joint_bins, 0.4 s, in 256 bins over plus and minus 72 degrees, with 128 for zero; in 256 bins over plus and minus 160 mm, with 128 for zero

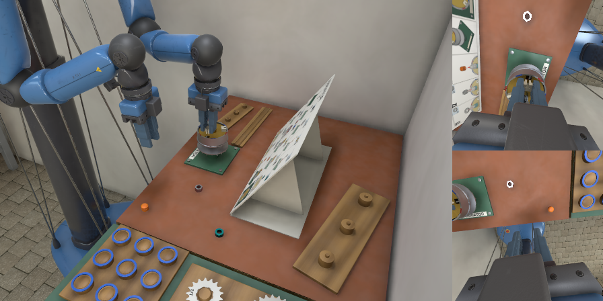R joints -7 -12 130 0 -113 11, 357 -179 175, 9 2 -100, -5 -100 -2, 24. L joints -33 15 91 0 -106 -62, 453 -24 132, 0 0 -100, -100 8 0, 16. Torso joints 840. Base. Camera 752 -804 704, -24 75 -62, 95 31 1

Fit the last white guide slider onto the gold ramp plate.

128 128 128 128 128 128 65 129 128 127 129 127 126 0 128 128 128 128
